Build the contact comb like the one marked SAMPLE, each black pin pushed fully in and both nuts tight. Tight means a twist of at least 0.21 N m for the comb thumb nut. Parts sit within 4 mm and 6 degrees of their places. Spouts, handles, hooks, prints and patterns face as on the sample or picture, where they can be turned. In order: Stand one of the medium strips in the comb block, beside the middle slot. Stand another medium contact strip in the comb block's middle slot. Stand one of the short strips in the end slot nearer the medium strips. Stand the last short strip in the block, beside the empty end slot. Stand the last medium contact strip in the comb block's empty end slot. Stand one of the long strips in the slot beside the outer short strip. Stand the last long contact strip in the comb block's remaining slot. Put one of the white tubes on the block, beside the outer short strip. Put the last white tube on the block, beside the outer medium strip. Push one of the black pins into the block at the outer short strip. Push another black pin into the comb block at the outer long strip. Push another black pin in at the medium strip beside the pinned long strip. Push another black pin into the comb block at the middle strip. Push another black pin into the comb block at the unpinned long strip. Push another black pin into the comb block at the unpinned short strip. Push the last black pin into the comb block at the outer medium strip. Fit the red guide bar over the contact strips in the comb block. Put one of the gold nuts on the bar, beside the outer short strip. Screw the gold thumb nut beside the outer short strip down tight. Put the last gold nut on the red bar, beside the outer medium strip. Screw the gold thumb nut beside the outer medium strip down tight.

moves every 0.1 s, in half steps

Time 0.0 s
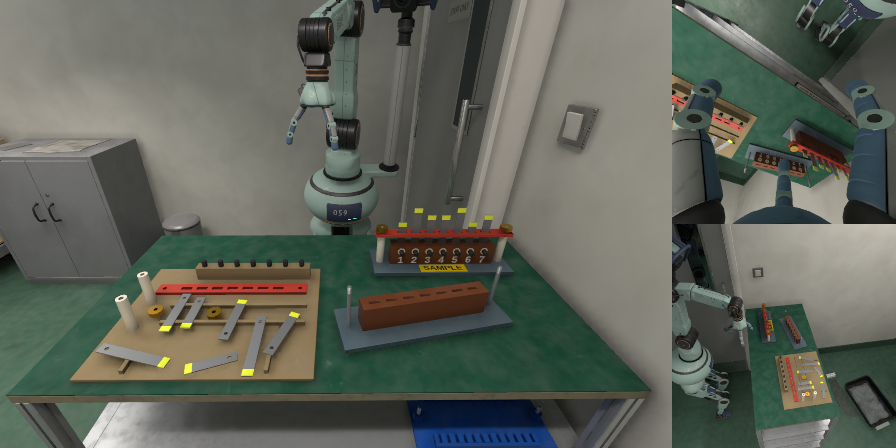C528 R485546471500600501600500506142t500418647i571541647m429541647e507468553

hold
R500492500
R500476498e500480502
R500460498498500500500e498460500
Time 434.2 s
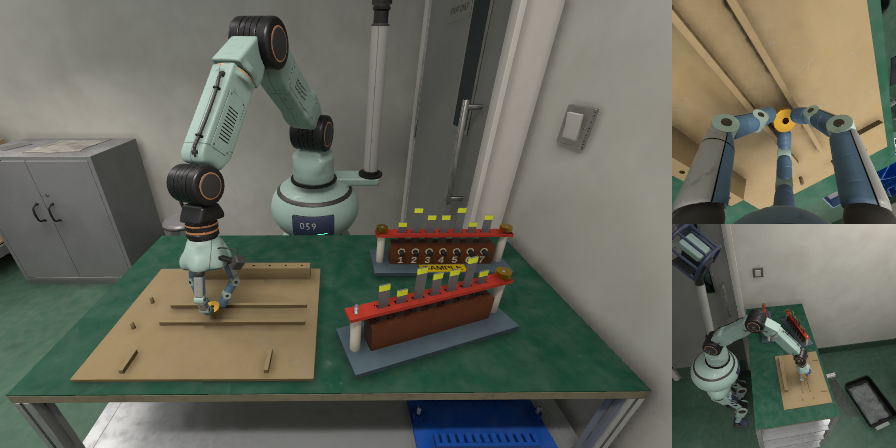C528 R432609373500599483414491450021t500481647i515509645m483511646e455490445

R502496489
R507494479i494496497m507494496
R511496466
R513500453t500504498i497497498m505495497
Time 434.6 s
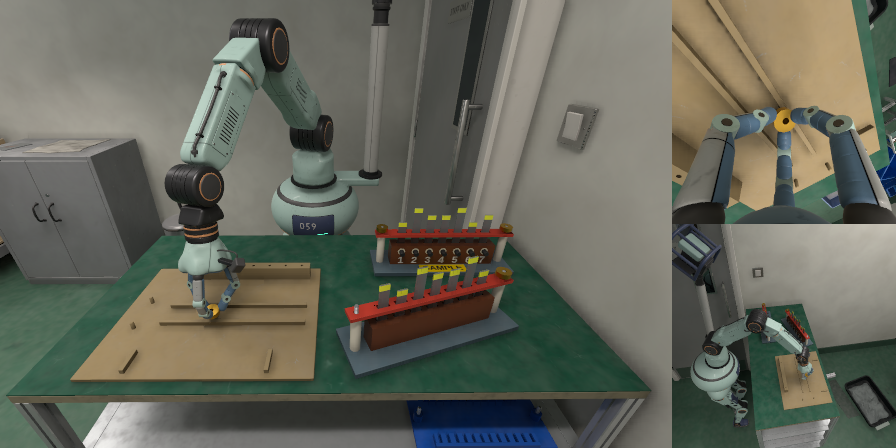C528 R434608369500599483414491450021t500482646i514509646m483510646e456492443

R512504451m504495498
R511506458
R508514472
R504518487
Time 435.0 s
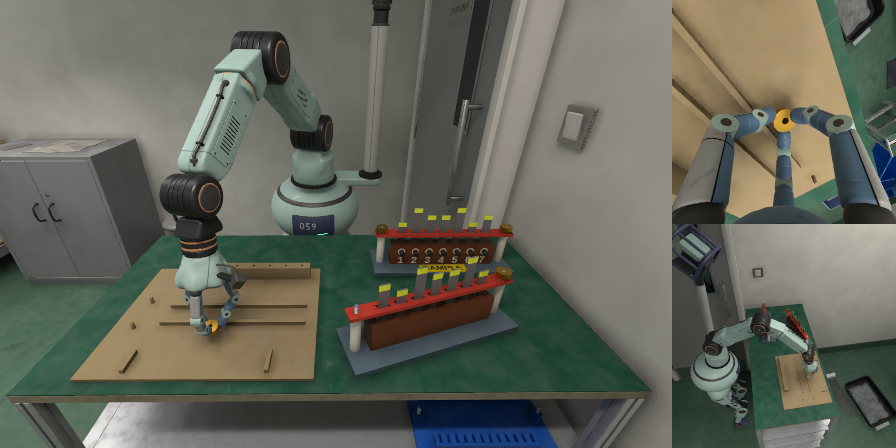C528 R436610360500599483414491450022t500481647i515509645m482510646e457498438

R501516494
R500512498t500503499i498499499m503497499
Rt500501500i499500500m501499500
Rt500498500i502501500m499501500
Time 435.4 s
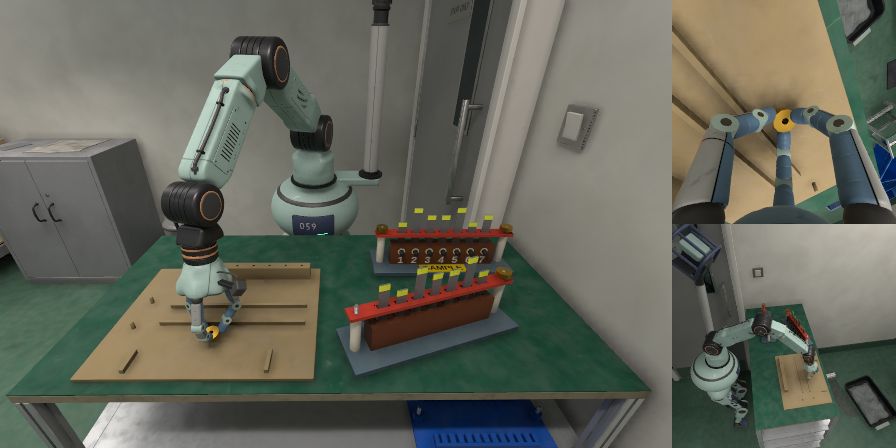C528 R436613359500599483414491450022t500481647i514509645m482510647e457500437

Rt500496500i504502500m497502500
R500502500t500493500i507504501m494503500
Rt500491500i510506501m492505500
Rm495503500
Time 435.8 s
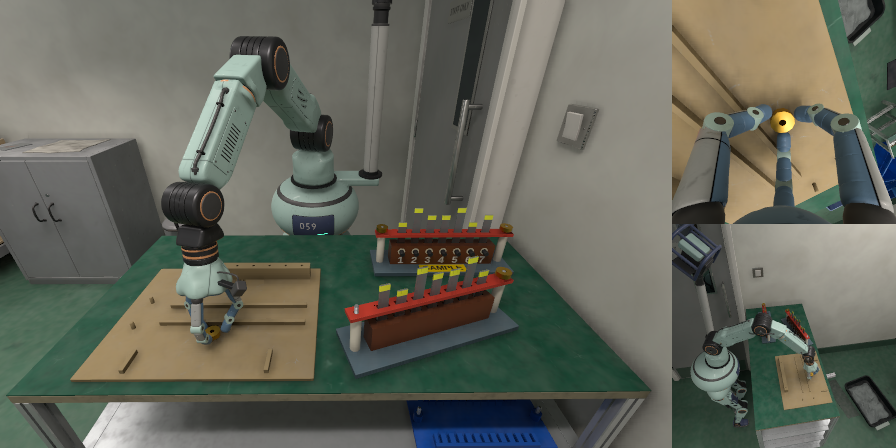C528 R436613359500599483414491450035t500474647i520512646m477513647e457500437

hold
hold
hold
R500500500504500499500
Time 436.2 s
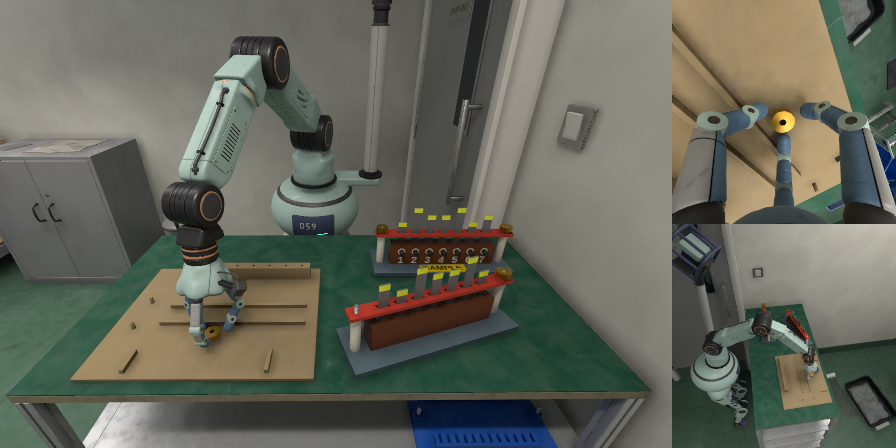C528 R436613359500599483414491450043t500470647i525515646m474515647e457500437

R500502500512500500500
R500506498520500501500
R500506498522500500500
R500504500518500499500
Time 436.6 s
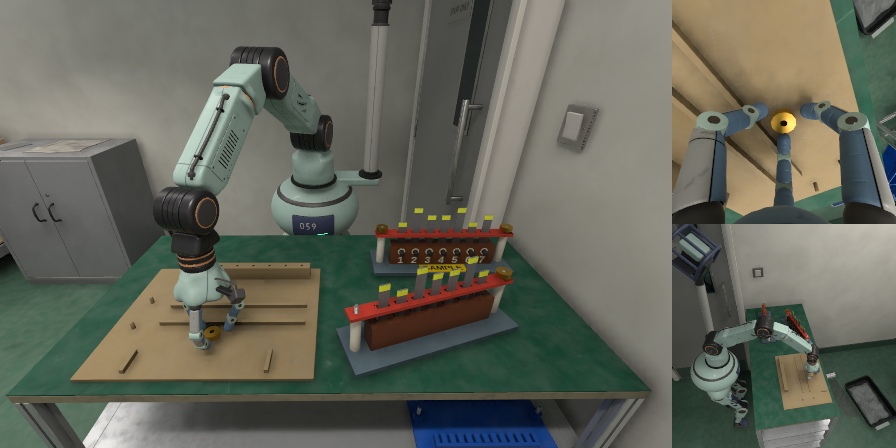C528 R436614360500600495414498449043t500470647i525515646m474515647e457505433

R500502500510500500500
R500502500
hold
hold
Rt500501500m501499500
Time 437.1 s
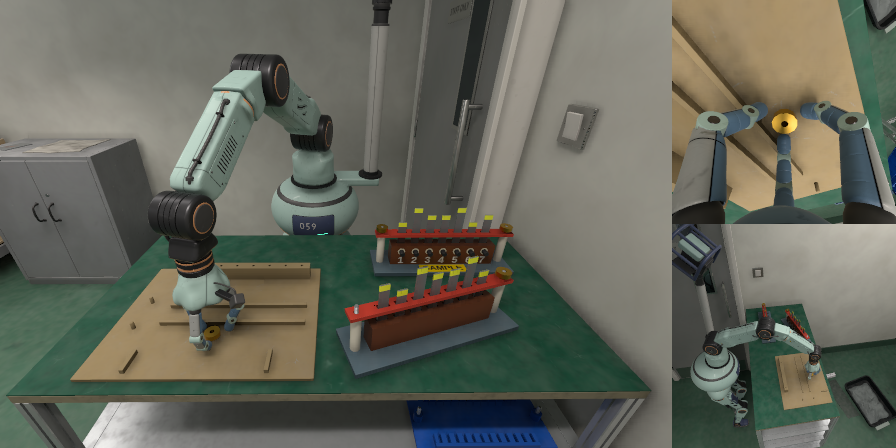C528 R436614360500600500414500449043t500470647i525515646m474515647e457508432

R498502500500500498500t500505499i496497499m506497498
Rt500505500i497498500m504498500
R500500500t500512500i491494500m510494500
Rt500511501i491495501m509495501
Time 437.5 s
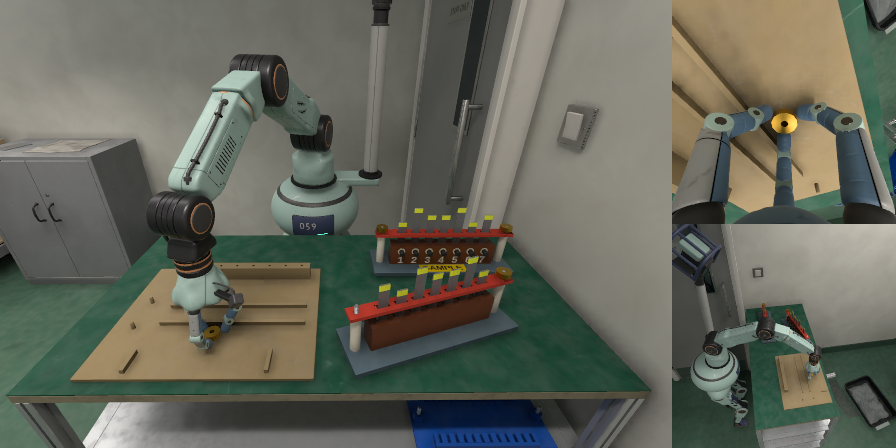C528 R436614360501600500414500449029t500479647i520512646m481511647e456508432

Rt500512500i491494500m510494500
Rt500501499i499499499m502499499
Rt500505496i495497496m507496495
Rt500508495i490494494m511493493
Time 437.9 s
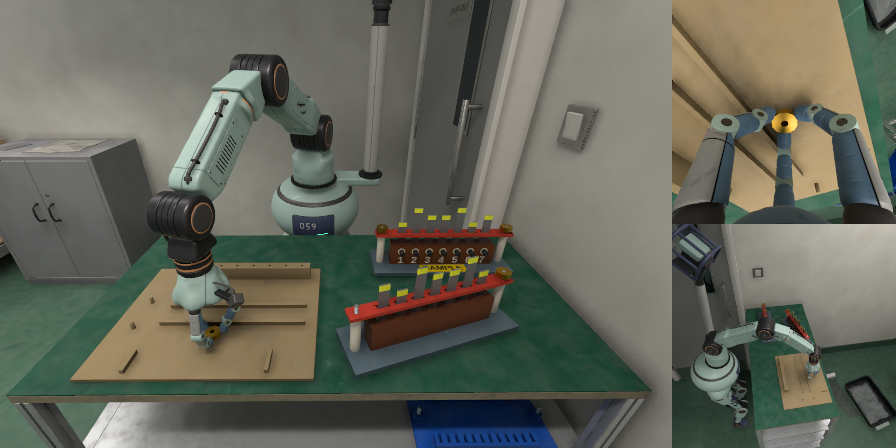C528 R436614360501600500414500449025t500481647i519511646m483510647e456508432

Rt500511495i487493494m513492493
R500492500
R500482500m512492494
R500472500i489493495
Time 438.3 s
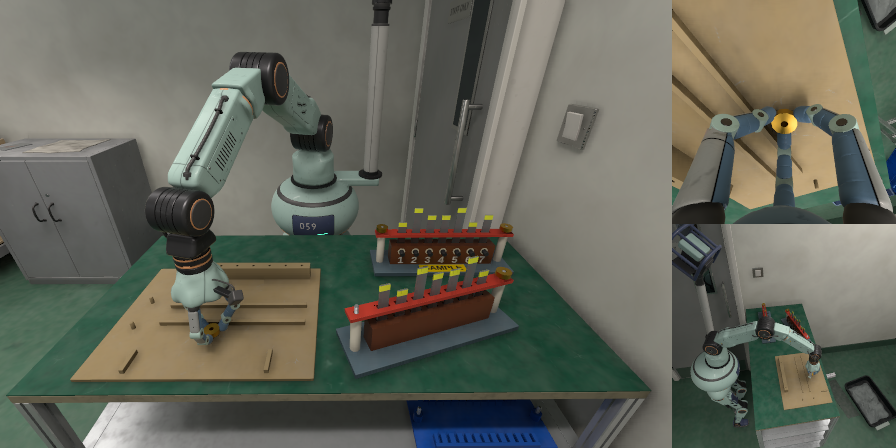C528 R436611360501600500414500449024t500481647i518511646m483510646e456507432

R500470500
R500480500
hold
hold
hold
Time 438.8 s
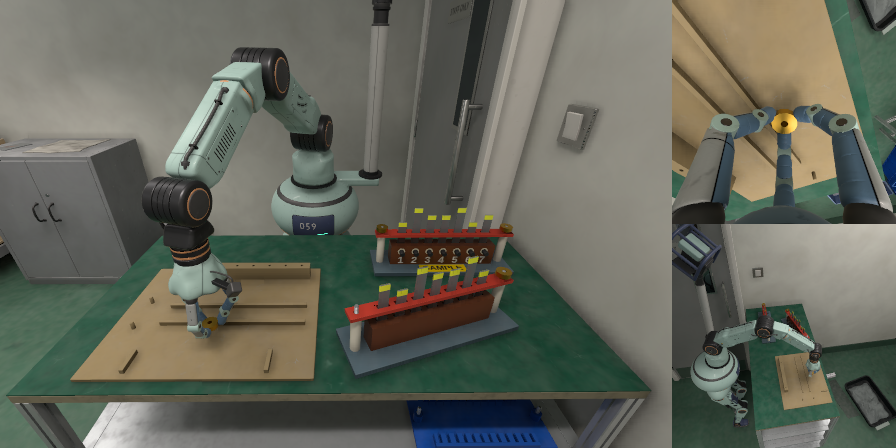C528 R436608360501600500414500449024t500481647i518511646m483510646e457505433

R510480498500504500500
R526460496502510502500
R552452493502518502500
R573454490502524500500
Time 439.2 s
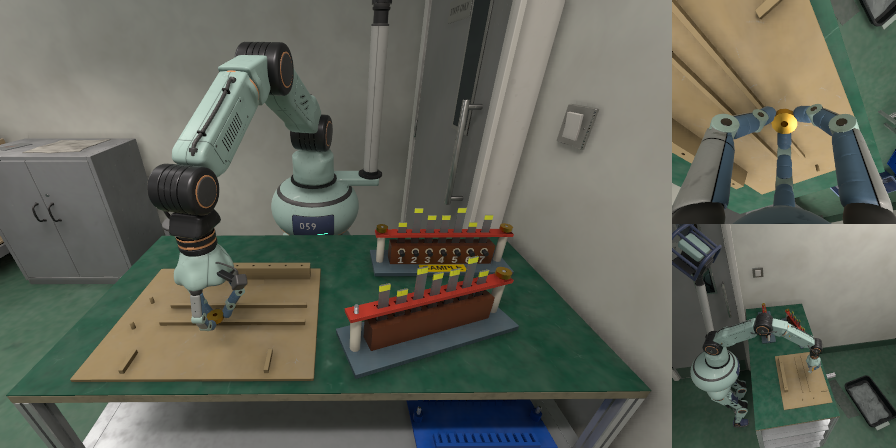C528 R442601359500600501410500456024t500481647i518511646m483510646e460502434

R589452487502528500500
R593456489502528500500
R597456488500530500500
R598460490500530500500
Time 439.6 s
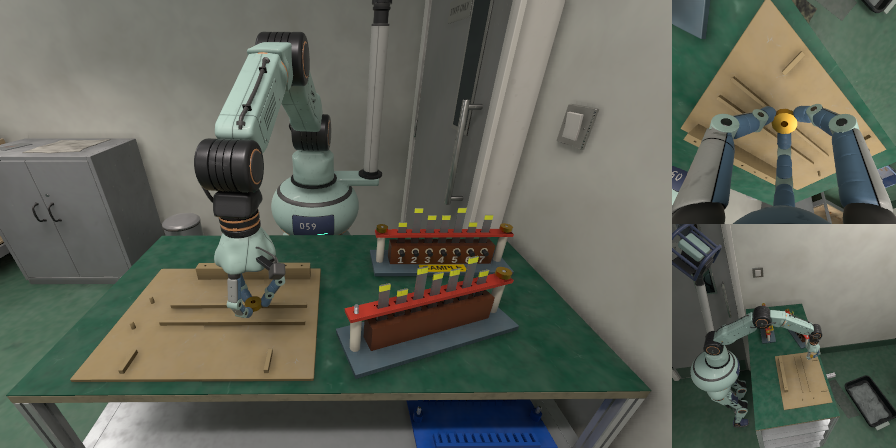C528 R462591356500600501403500477024t500481647i518511646m483510646e470497436

R598460490500528500500
R598460490500528500500
R598460490500530500500m511491494
R600462489500530500500
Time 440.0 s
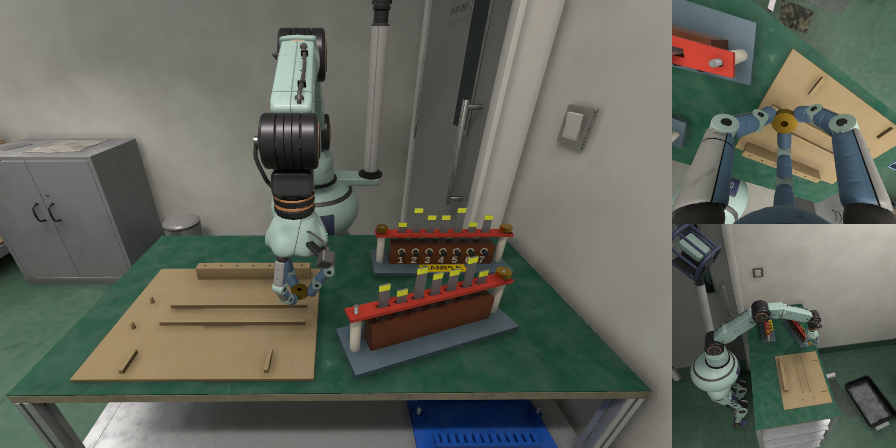C528 R483582354499600501400499499024t500481647i518511646m483510646e480496436

R598466490500528498500
R587474489498526498500
R566494493498520498500
R542512497500514498500
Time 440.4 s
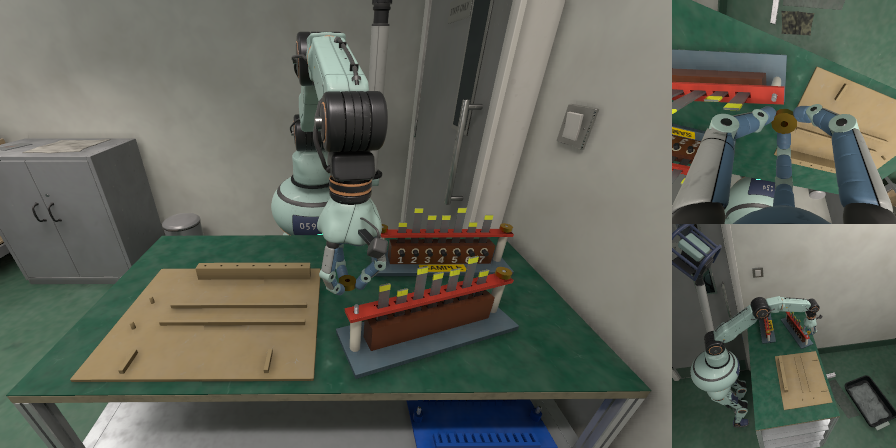C528 R502577352500600501402500518024t500481647i518511646m483510646e489498436

R520512499
hold
Ri490492494
hold
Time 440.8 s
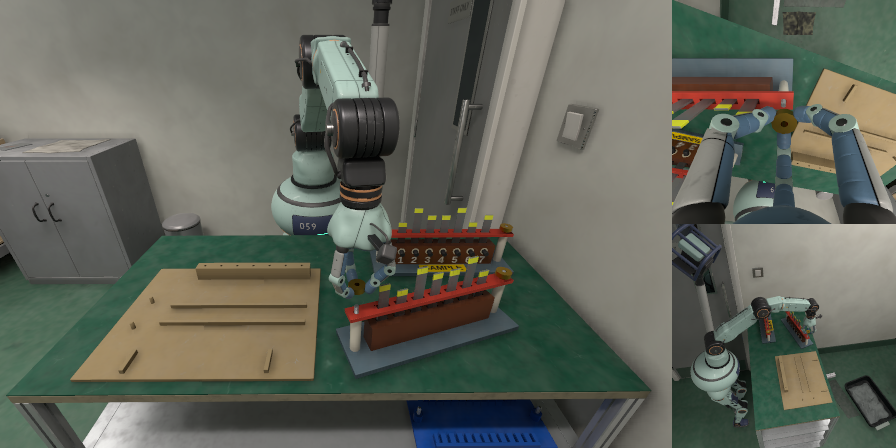C528 R505579352500600501402500521024t500481647i518511646m483510646e490499435

R500502500
R500514500498500500500
R500524502498500498500
R500526502
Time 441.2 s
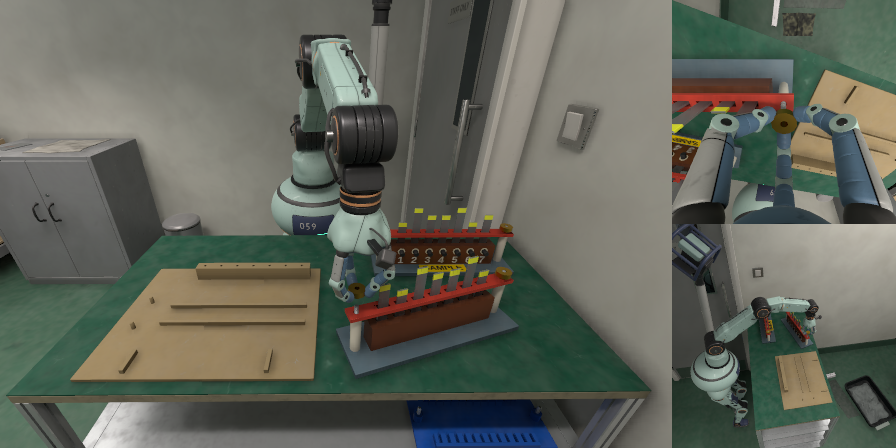C528 R505582352501600500402501521024t500481647i518510646m483510646e490499435

R500524502
R500518500
R500514500
R500510500
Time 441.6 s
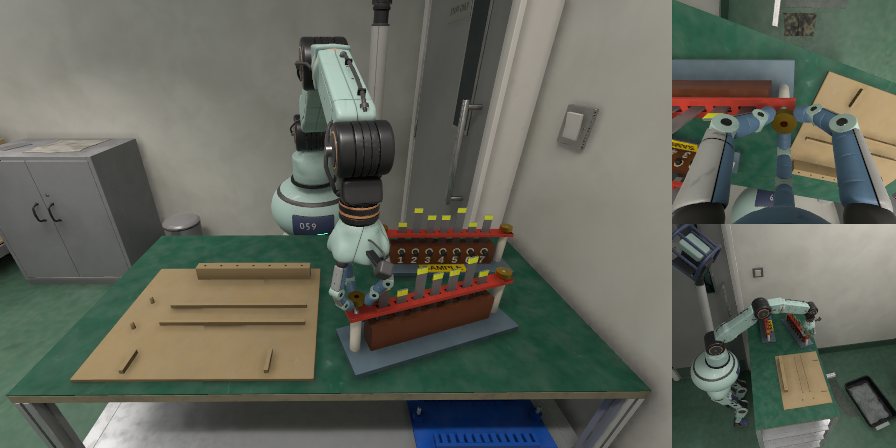C528 R505586352501600500402501521024t500481647i518510646m483510646e490500435

R500506500
R500506500
R500508500
R500510500
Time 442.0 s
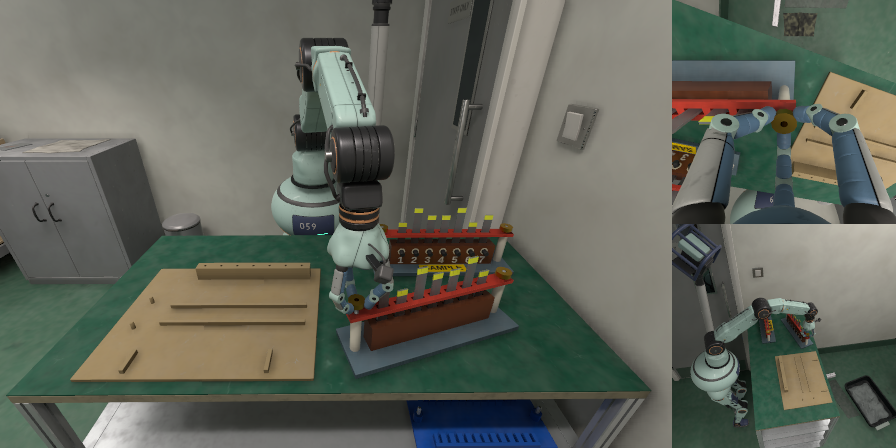C528 R505588352501600500402501521023t500481647i518510646m483510646e490500434

R500510500
R500508500
R500506500
hold
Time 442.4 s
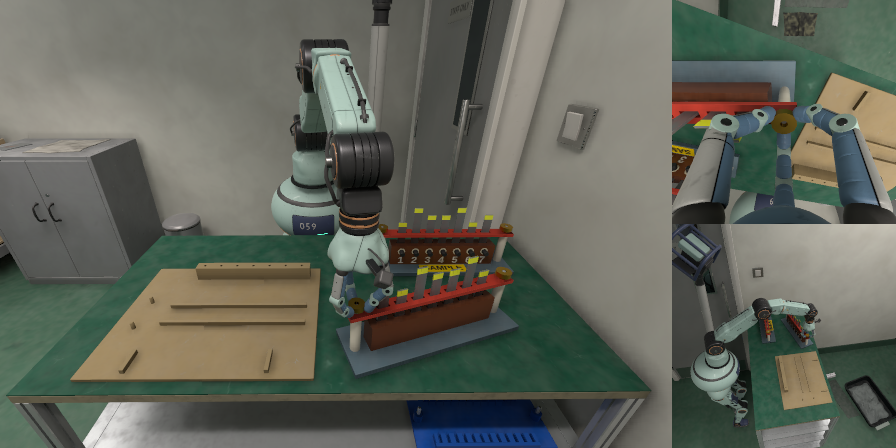C528 R505589352501600500402501521024t500481647i518510646m483510646e490501434

hold
Rt500506498i495496498m506496498
Rt500501500i499500500m500500501
Rt500498500i502501500m498501500
Rt500496500i504502500m496502500
Rt500496499
Ri502501500
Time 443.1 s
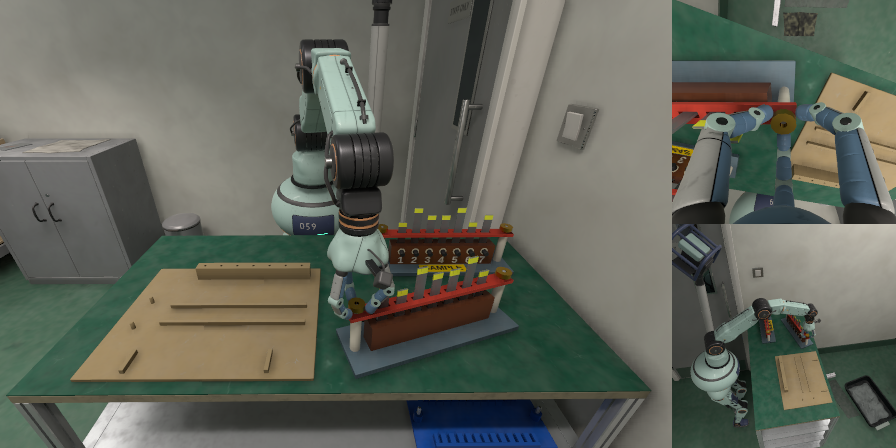C528 R505590352501600500402501521031t500477647i521512646m480511647e490501434

Rt500498500
hold
R500500500500498500500t500499500
R500500500500492500500m499501500
R500500500500486500500i500500501
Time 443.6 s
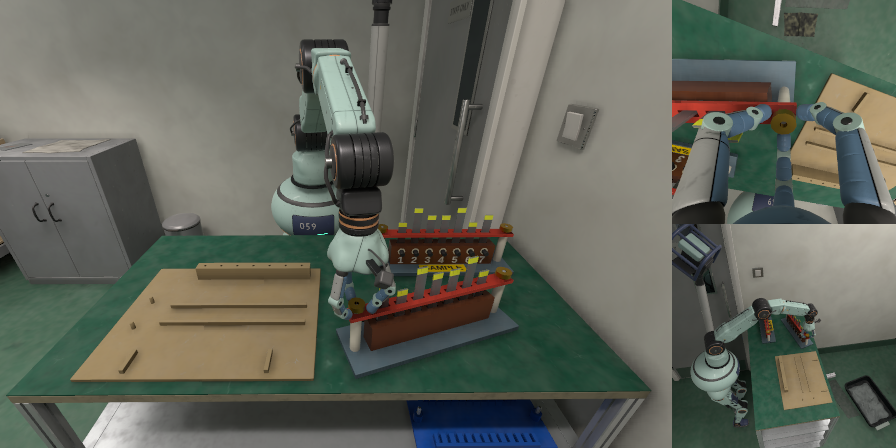C528 R505590352501600500402501518034t500475647i522512646m478512647e490501434

R500500500500484500500
R500500500500482500500
R500500500500480500500
R500500500500482500500t500502500i497498499m503498499
